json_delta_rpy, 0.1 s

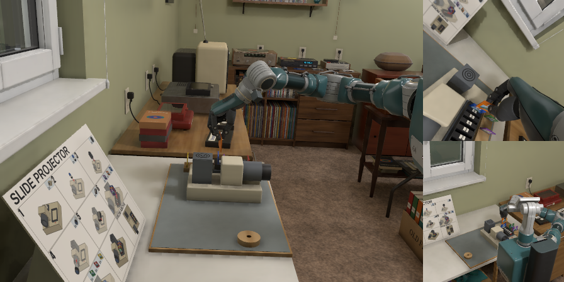R 612 -231 175, 5 -15 -99, 99 15 3, 0, tips 13 41 124, 24 53 125, 6 55 126, -10 43 56, -22 42 51. Camera 460 1011 555, 14 -94 -31, -99 -16 4

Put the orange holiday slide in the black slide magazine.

{"arm": {"position": {"x": -5.2, "y": -0.2, "z": -9.2}, "rotation": {"roll": 0.2, "pitch": -0.1, "yaw": -1.8}}}
